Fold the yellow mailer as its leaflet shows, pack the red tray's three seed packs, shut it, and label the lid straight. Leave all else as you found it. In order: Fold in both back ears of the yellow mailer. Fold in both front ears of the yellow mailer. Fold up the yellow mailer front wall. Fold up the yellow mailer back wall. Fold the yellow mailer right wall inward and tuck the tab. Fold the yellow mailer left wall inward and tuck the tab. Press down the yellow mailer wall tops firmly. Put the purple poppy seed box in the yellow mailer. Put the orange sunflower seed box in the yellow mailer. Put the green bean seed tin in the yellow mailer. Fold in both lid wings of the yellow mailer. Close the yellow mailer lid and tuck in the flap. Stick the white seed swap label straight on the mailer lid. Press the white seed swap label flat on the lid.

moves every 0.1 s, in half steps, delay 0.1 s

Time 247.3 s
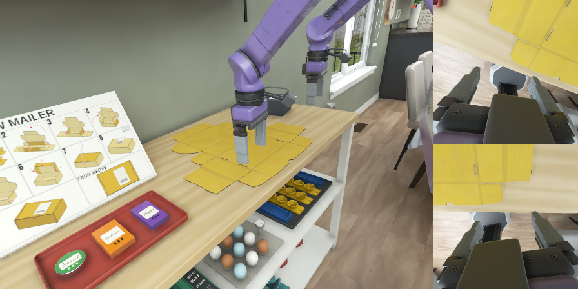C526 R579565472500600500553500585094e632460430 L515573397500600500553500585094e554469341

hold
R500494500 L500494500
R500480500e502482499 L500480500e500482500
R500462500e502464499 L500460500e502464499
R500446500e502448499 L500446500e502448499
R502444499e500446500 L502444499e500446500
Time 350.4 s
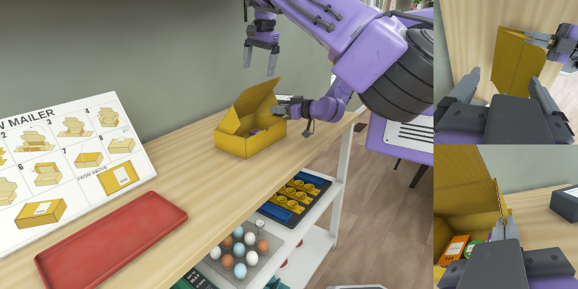C526 R545576489429514569570498572006e638525499 L531537479486598515569521430094e524479389

L500538496497504499500
L507540491496504495500
L513538486493502494500
L514538483492500492500
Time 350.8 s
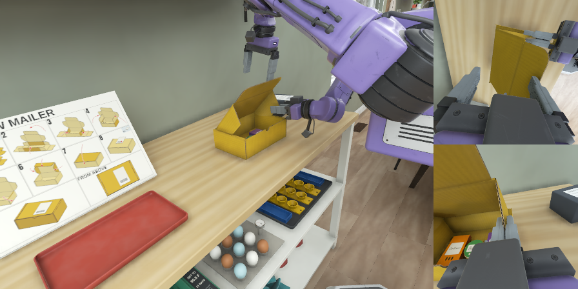C526 R545576489429514569570498572006e638525499 L531542479487598514567520429093e522481389

L514540483492500492500
L513544486492500492500
L509546490490500491500e491526508
L506548493490500491500e491532515
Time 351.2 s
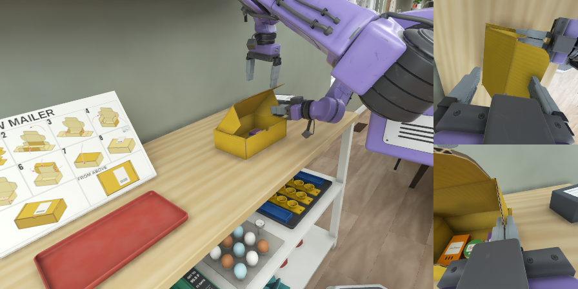C526 R545576489429514569570498572006e638526499 L533548476491599510568513428093e521482389

L503548497490500491500
L502548499490502491500
L498546501490502491500
L497546503492502492495
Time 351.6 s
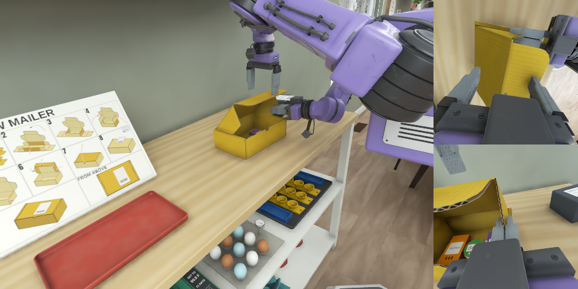C526 R545576489429514569570498572006e638526499 L534555475497600504569505427093e520488392

L497546503496500495500
L496542502501500502479
L493534505512500512500
L489522509520500522500
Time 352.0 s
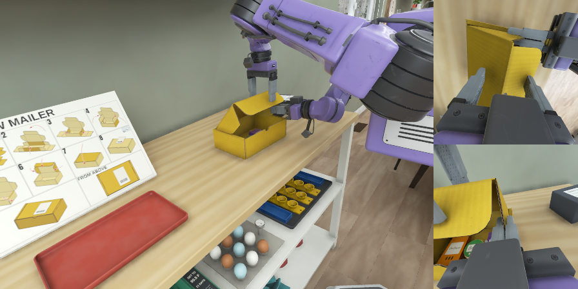C526 R545576489429514569570498572006e638525499 L533563476500600500568500427072e520492394

L491514508519500520500
hold
hold
L498502501503500501487
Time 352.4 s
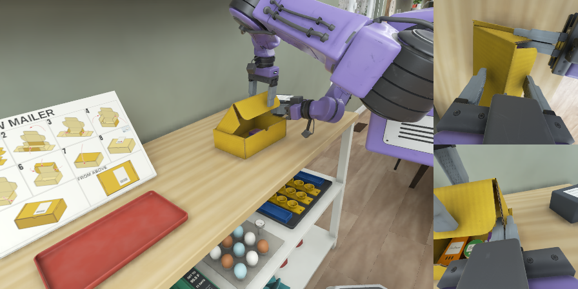C526 R545576489429514569570498571006e638525499 L532565477492599509568512428072e520490393

hold
hold
hold
hold
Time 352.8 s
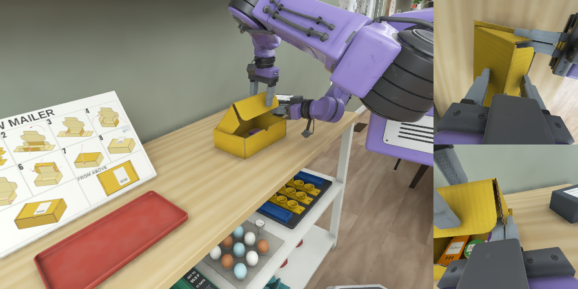C526 R545576489429514569570498572006e638525499 L532565477491599510568513428060e519489392

hold
R501500497500500500510
R501500497500500500508
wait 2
R509498492
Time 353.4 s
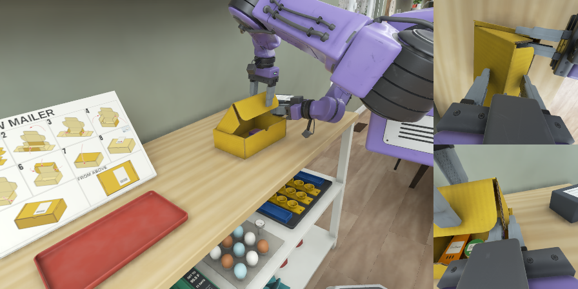C526 R545576489429514569570498571014e638526499 L532565477491599510568513428060e519489392

R529494472
R551492467
R569490479e540488507
R570490505499498494500e547454508
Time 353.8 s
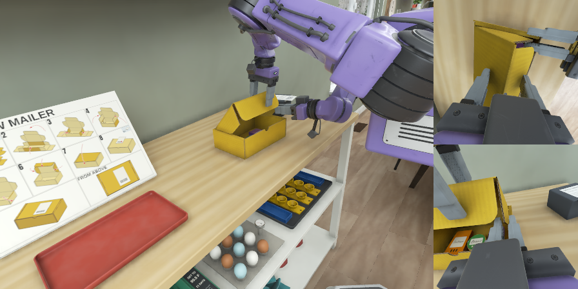C526 R550575485429514569570498572014e640527499 L532565477491599510568513428060e519489392

R562486528494496481500 Le496506502
R544482538489496468500 L498506501505500507500
R527478532485494459500 L501514497515500515500
R514476522484492457503 L506522493523500523494
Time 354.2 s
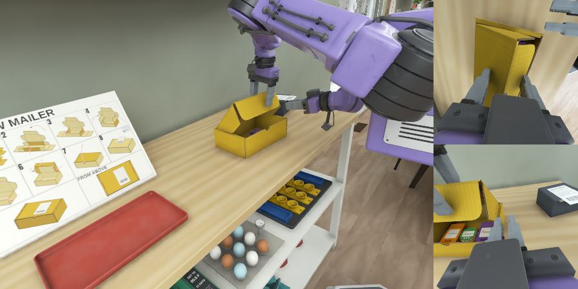C526 R560572489430525567568493573014e650517500 L532565477490599511568515428059e519490392

R507476517485492454500 L509526490526500526500
R506476515485492454503 L512530486526500526500
R506476515485492454500 L512530488525500524500e522468495
R507476517485490454500 L511532489525500522500e525474502
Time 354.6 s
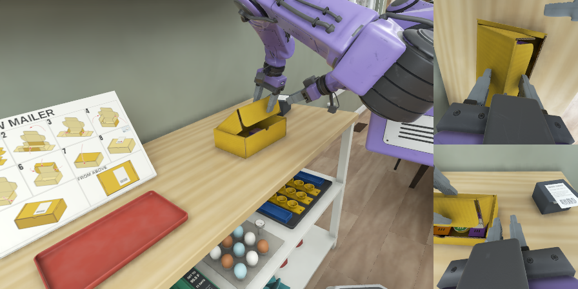C526 R562568492436548560561483578019e659503498 L534570475476593526564535432054e520484390

R508476518487488453500 L509534490522500521500
R509478520487484455504 L509534490519500518500
R508482525490480456500 L509536490515500515500
R508486529494476459500 L511530489505500507500
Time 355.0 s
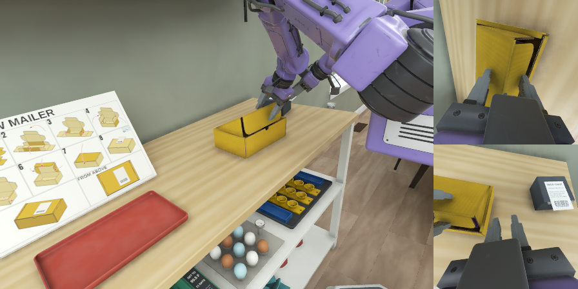C526 R563565495448568551549475583023e663494494 L535575474465586538559551437055e525480390

R508490534496472460500 L513518486490500491500
R507492536499470461505 L519508479477500477507
R508496538500466465500 L527508471470500469500
R506498541501464467504e504502498 L530514468469500468522
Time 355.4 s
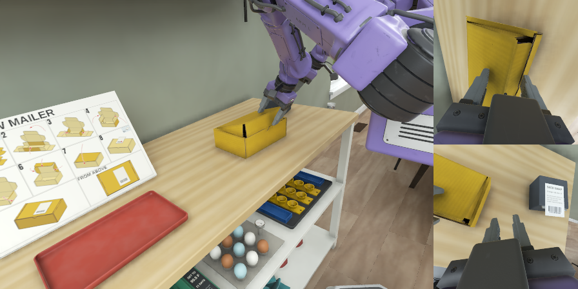C526 R565563500457580542529468590028e665489492 L538578471469589533561545435062e526480391

R510500544504462468500e505508502 L532522467467500468500
R511502547505462470503 L527526476468500470508
R514504548508460473500 L522534480468500470500
R516508552511460476503 L512534486474500474500
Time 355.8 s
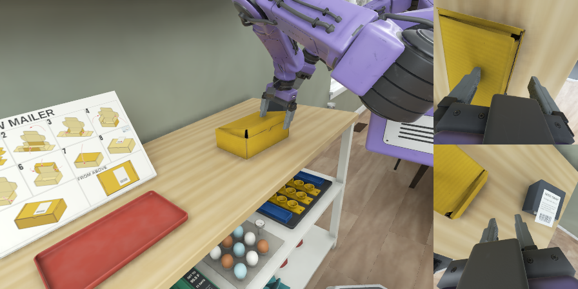C526 R566563508464587535502464593035e666490492 L543581466485598516567522429093e521485391

R519510555515458478500
R522514558517458484503 L499490494
R528516560519458490500 L491446489e487480475
R532518560522458495500 L470424476499500498500
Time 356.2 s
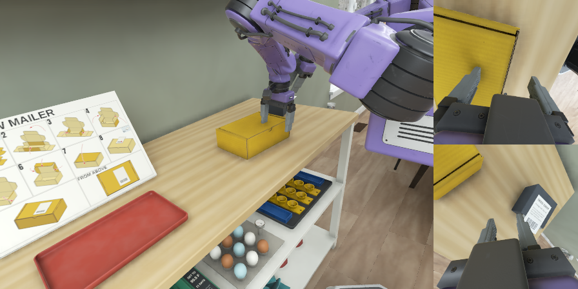C526 R569565517466588533475458587041e668492493 L543584465494600507568509427092e518491392

R534520559526460500500 L441430453497500499500
R534522559528460503500 L418452435497500497495
R532524560528460503500 L403470426496500495500e443486413
R532524560526460504504 L400474423496500495494e444496409
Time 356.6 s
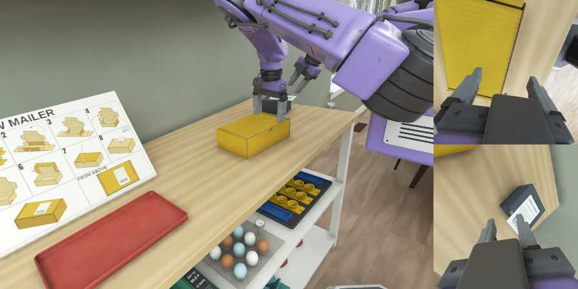C526 R576569529457583537454445570041e679502492 L532572456496600506568507427087e510485379

R532524560526458504500 L400476423e448500409
R534524559526458504500 L399476421495500498495e456502408
R536524559528458503500 L401476421495500498500e463504409
R529520548523466503500 L401476421495500498494e469508411
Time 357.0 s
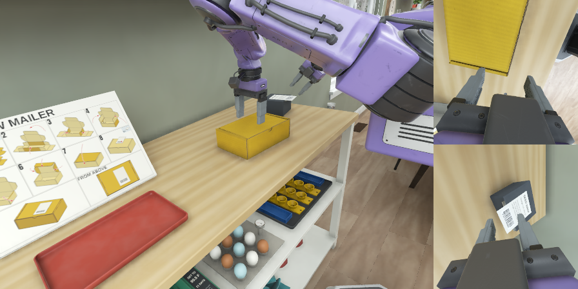C526 R582573539446576536441435548045e687510490 L515568443498600504568504427076e502485363

R518510532 L399476421495500498500
L399478421495500498495
R501500502 L399478421494500496500
L418482435
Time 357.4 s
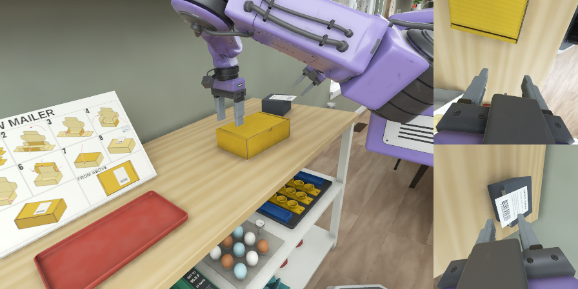C526 R584574543442573536438432539045e689512489 L498564430500600501568501427065e498486349

L449488461
hold
L495498498
L500500500500500500494
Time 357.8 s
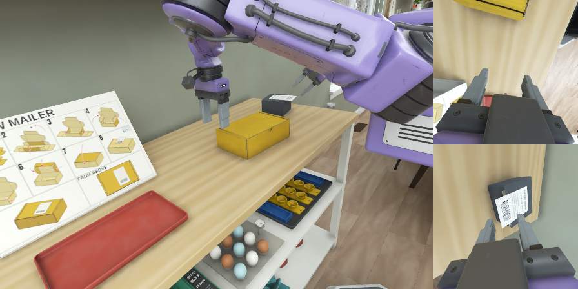C526 R584574542442573536438432539045e689512489 L492562425501600500568500427065e497487344

hold
L499500498
hold
hold
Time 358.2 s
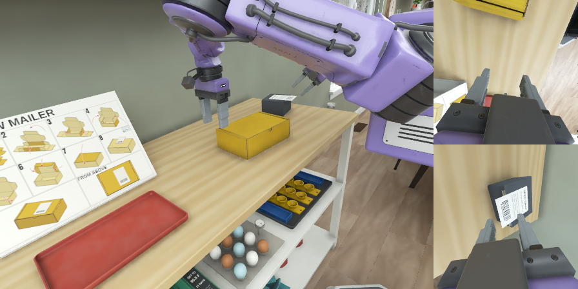C526 R584574542442573536438432539045e689512489 L492562425501600500568500427059e497487344

hold
R492516506
R481532512
R473548518
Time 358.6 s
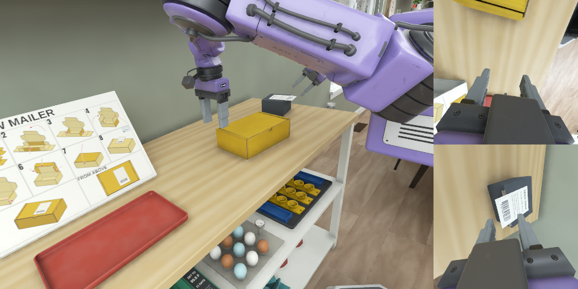C526 R583576543442573536438432539045e687511490 L492562425501600500568500427059e497487344

R471548519
R478528516
R487506510501500502488
R492486508
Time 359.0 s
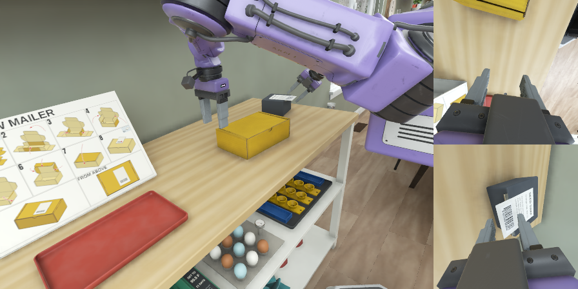C526 R579582546443574536438432539045e681509493 L492562425501600500568500427059e497487344

R493482503500500500474
R493484503500500500500
R492492506
hold
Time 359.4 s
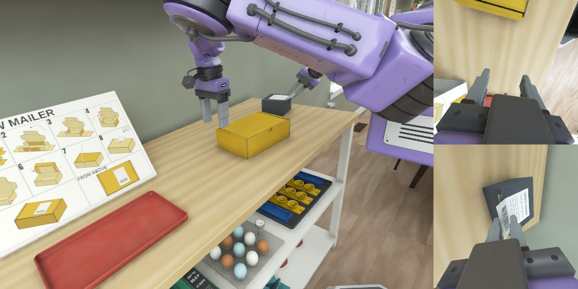C526 R578580547442573536438432539019e680508493 L492562425501600500568500427059e497487344

hold
R500500500
R500500500500500500482
hold
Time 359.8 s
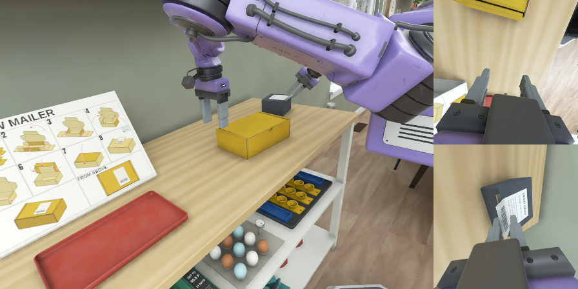C526 R577579547442573536438432539019e679508493 L492562425501600500568500427059e497487344

hold
hold
hold
hold
hold
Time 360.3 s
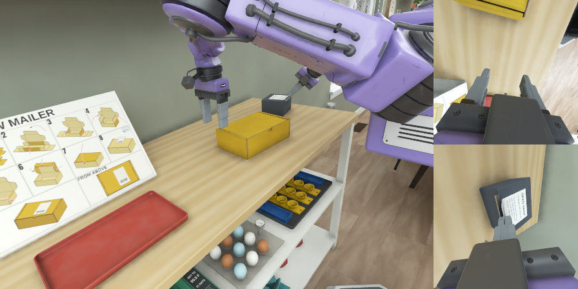C526 R577579547442573536438431539000e679508493 L492562425501600500568500427059e497487344

R498474501
R492444501e505490496
R483414496500502500500e507486495
R473410483503504501500 Le497506499
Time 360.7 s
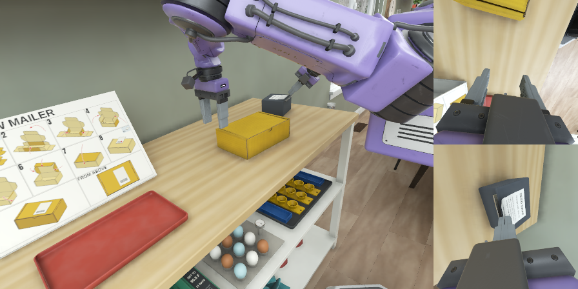C526 R577576548442573536438432539000e680507493 L492563425501600500568500427059e497487344

R462428451504508505500
R451450421507510506500
R445472395508514508500
R444486385508516508500
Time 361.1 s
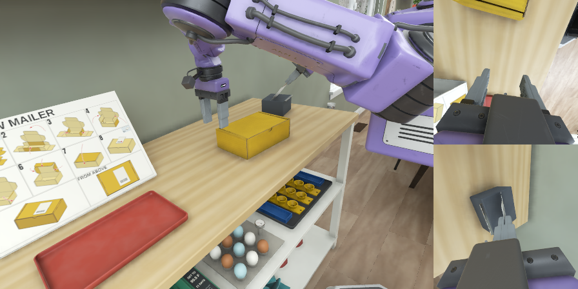C526 R571563541442571540441430540000e680504492 L492562425501600500568500427059e497488344

R446492379507516510500
R446496378507516510500e443478514
R446496378507516510500
R444496378507516510500
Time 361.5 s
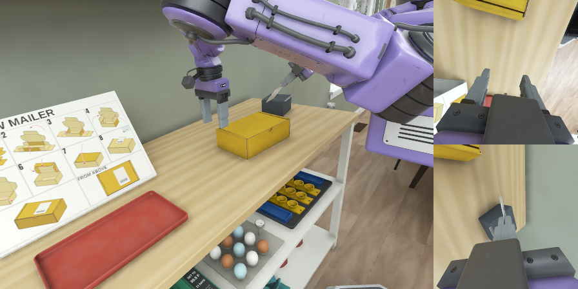C526 R562561522443567548448425541000e673500494 L492562425501600500568500427059e497488344

R444496378507516510500
R444496378507516510500
R443498381506514508500e365470490
R440498389506512508500e361476481
